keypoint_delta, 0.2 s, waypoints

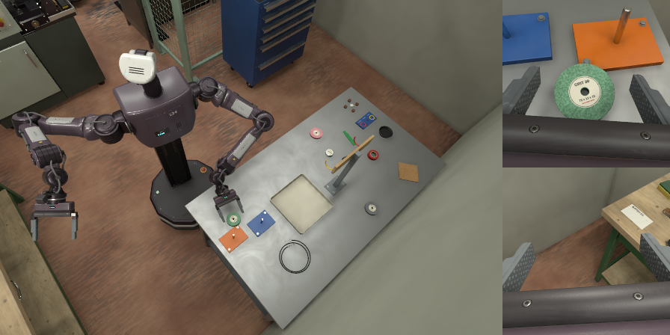R -627 1090 278, 0 50 -87, -98 -15 -9, 110. L -13 1476 496, 40 58 -71, -88 3 -47, 94. Base. Camera 2352, 5 89 46, 100 -5 0

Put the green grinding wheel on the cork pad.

R500500500500500500500500500 L502512496502497497502495497 B500500500
